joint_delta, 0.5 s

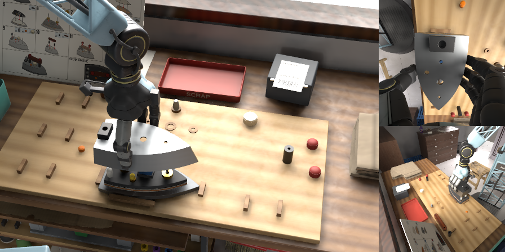R joints -2 28 -38 125 31 35 -41, 509 -260 151, 1 -1 -100, 96 -29 1, 99, tips 0 -65 176, 30 57 178, 0 57 178, -30 54 178. Torso joints 519. Base. Camera -401 -324 1088, 71 -5 -71, -8 -100 -2

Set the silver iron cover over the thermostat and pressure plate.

R508505508507509489492485t500518500i500490500m500490500r500494500
